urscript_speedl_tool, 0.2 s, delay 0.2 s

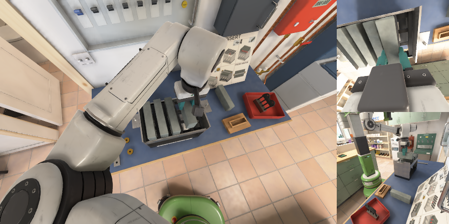R 69 385 204, -1 100 1, 97 0 23, 34. Camera 651, 0 91 41, 100 0 0

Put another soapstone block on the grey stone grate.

speedl(in_tool([0.001, -0.001, 0.029, 0.00, 0.00, 0.00]), a=5)
rq_move(196)
